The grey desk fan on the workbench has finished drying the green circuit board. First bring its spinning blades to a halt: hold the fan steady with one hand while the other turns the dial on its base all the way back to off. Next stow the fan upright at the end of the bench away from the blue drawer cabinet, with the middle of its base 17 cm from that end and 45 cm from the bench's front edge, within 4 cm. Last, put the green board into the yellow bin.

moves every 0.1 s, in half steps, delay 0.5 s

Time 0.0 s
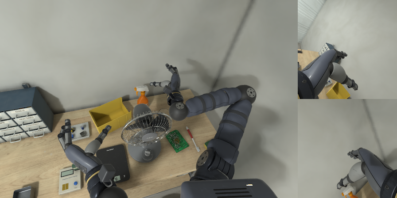C548 R517629403439529574564463567096t515488623i521606624m504606625r487607622l472604602e606630374 L458609320502511599599515497096t515512623i521394624m504394625r487393622l472396602e431656234

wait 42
R500490500e500492500 L500490500e500492500
R500474500e500476500 L500474500e500476500
R502460499e500462500 L502460499e500460500
R501452497e500454500 L501452497e500454500
R499454498e500454500 L501452497e500454500
R500462500e500458500 L500460500e500460500
R500474500e501470502 L498476501e499472498
hold
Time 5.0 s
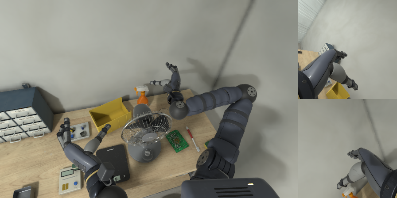C548 R517625403439529574564463567096t515488623i521606624m504606625r487607622l472604602e606625374 L457605320502511599599514497096t515512623i521394624m504394625r487393622l472396602e431651234

L500500500
hold
hold
hold
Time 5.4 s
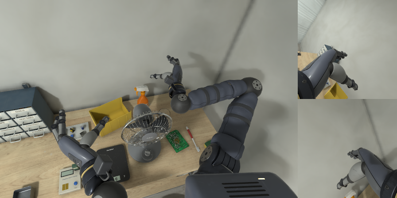C548 R517616403439529574564463567096t515488623i521606624m504606625r487607622l472604602e606618374 L458596320502511599599515497096t515512623i521394624m504394625r487393622l472396602e431644234

hold
hold
hold
hold
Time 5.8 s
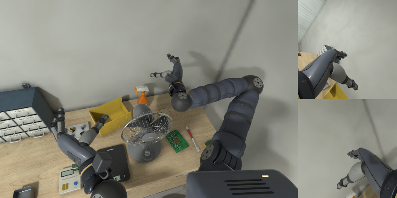C548 R517615403439529574564463567096t515488623i521606624m504606625r487607622l472604602e606616374 L457595320502511599599515497096t515512623i521394624m504394625r487393622l472396602e431643234

hold
hold
hold
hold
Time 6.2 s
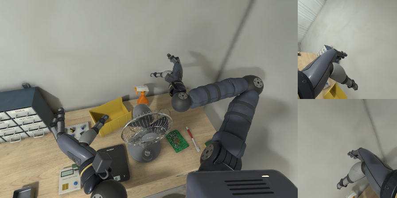C548 R517615403439529574564463567096t515488623i521606624m504606625r487607622l472604602e606616374 L458595320502511599599515497096t515512623i521394624m504394625r487393622l472396602e431643234

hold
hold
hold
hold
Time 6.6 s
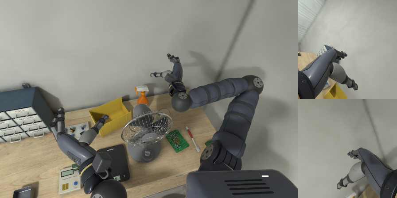C548 R517615403439529574564463567096t515488623i521606624m504606625r487607622l472604602e606616374 L458595320502511599599515497096t515512623i521394624m504394625r487393622l472396602e431643234

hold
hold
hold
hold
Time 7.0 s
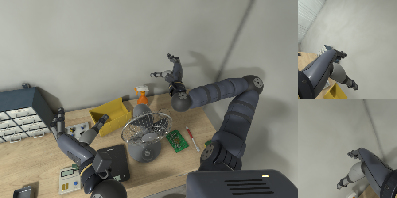C548 R517615403439529574564463567096t515488623i521606624m504606625r487607622l472604602e606616374 L458595320502511599599515497096t515512623i521394624m504394625r487393622l472396602e431643234

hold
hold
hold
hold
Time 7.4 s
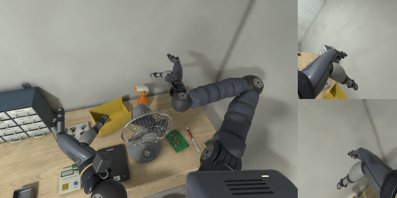C548 R517615403439529574564463567096t515488623i521606624m504606625r487607622l472604602e606616374 L458595320502511599599515497096t515512623i521394624m504394625r487393622l472396602e431643234

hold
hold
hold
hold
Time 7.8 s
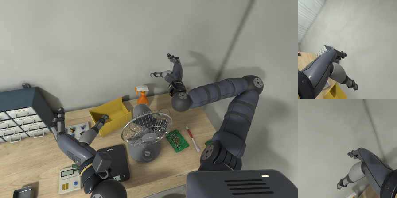C548 R517615403439529574564463567096t515488623i521606624m504606625r487607622l472604602e606616374 L458595320502511599599515497096t515512623i521394624m504394625r487393622l472396602e431643234

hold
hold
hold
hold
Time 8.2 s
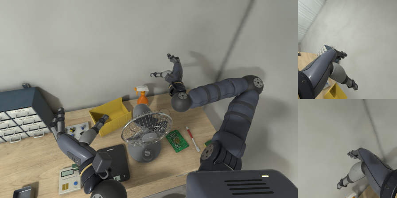C548 R517615403439529574564463567096t515488623i521606624m504606625r487607622l472604602e606616374 L458595320502511599599515497096t515512623i521394624m504394625r487393622l472396602e431643234

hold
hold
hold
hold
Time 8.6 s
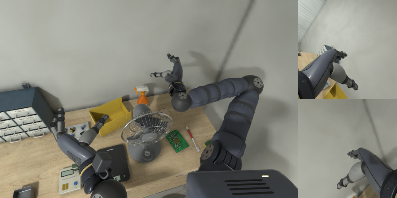C548 R517615403439529574564463567096t515488623i521606624m504606625r487607622l472604602e606616374 L458595320502511599599515497096t515512623i521394624m504394625r487393622l472396602e431643234

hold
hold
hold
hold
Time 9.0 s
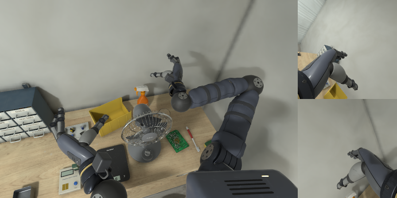C548 R517615403439529574564463567096t515488623i521606624m504606625r487607622l472604602e606616374 L458595320502511599599515497096t515512623i521394624m504394625r487393622l472396602e431643234

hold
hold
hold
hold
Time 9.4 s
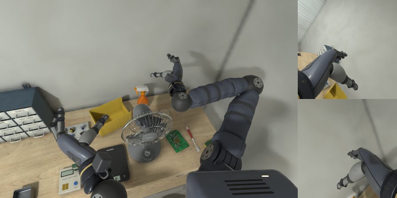C548 R517615403439529574564463567096t515488623i521606624m504606625r487607622l472604602e606616374 L458595320502511599599515497096t515512623i521394624m504394625r487393622l472396602e431643234

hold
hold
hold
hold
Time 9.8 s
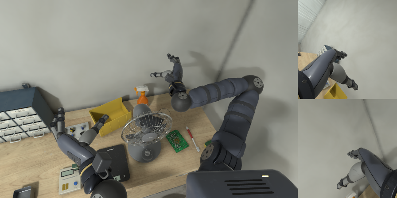C548 R517615403439529574564463567096t515488623i521606624m504606625r487607622l472604602e606616374 L458595320502511599599515497096t515512623i521394624m504394625r487393622l472396602e431643234

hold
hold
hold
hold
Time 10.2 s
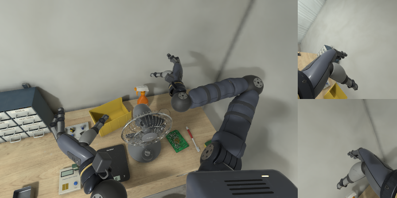C548 R517615403439529574564463567096t515488623i521606624m504606625r487607622l472604602e606616374 L458595320502511599599515497096t515512623i521394624m504394625r487393622l472396602e431643234

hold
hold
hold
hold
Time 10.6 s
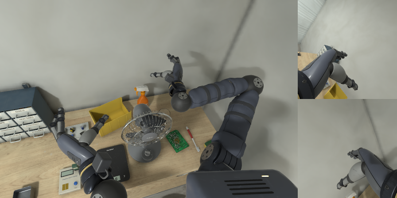C548 R517615403439529574564463567096t515488623i521606624m504606625r487607622l472604602e606616374 L458595320502511599599515497096t515512623i521394624m504394625r487393622l472396602e431643234

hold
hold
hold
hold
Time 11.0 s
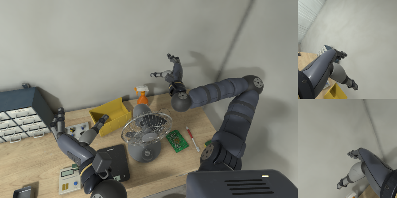C548 R517615403439529574564463567096t515488623i521606624m504606625r487607622l472604602e606616374 L458595320502511599599515497096t515512623i521394624m504394625r487393622l472396602e431643234

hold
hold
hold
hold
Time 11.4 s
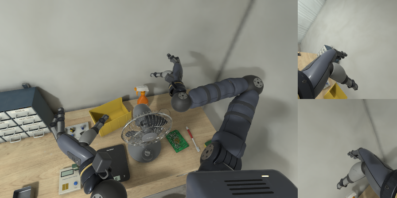C548 R517615403439529574564463567096t515488623i521606624m504606625r487607622l472604602e606616374 L458595320502511599599515497096t515512623i521394624m504394625r487393622l472396602e431643234

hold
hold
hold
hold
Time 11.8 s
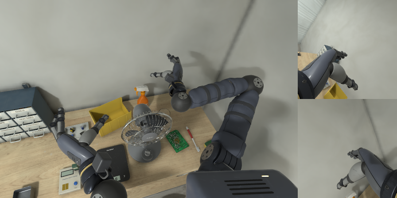C548 R517615403439529574564463567096t515488623i521606624m504606625r487607622l472604602e606616374 L458595320502511599599515497096t515512623i521394624m504394625r487393622l472396602e431643234

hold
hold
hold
R501500502t500501500i500499500m500499500r500499500 Lt500499500i500501500m500501500r500501500
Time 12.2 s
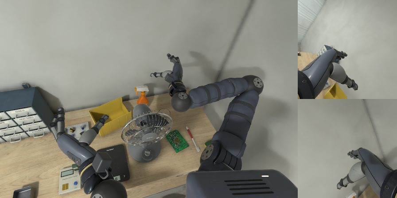C548 R517615403439529574564463567096t515488623i521606624m504606625r487607622l472604602e606616374 L458595320502511599599515497096t515512623i521394624m504394625r487393622l472396602e431643234

R503504510503504496500t500509501i500491501m500491500r500491500l500493504 L501502502500502500500t500497501i500502501r500502500l500501501
R507510523504508491500t500512501i500487501m500488500r500488500l500491505 L502506504498504501500t500489503i500506502m500505500
R513522547507514483500t500515501i500486501m500488500r500488500l501491504e499488494 L503512510496506502500t500499500i500501500m500501500
R519532569510520475500t500513500i500488500m500488500r500488500l501490504e498478492 L504518516495508503500t500502499i500499500
